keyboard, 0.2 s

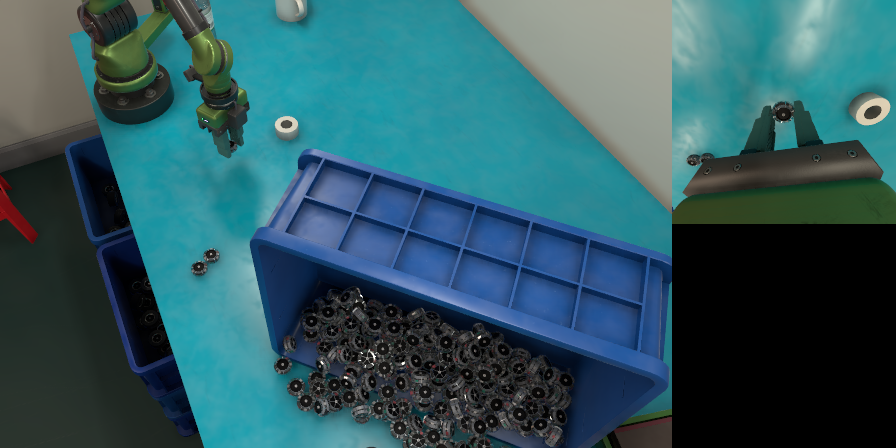R -214 879 825, 0 100 -1, 55 1 83, 29. Camera 1657, 0 81 58, 100 0 0

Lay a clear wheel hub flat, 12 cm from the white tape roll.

> f17 w26 x29
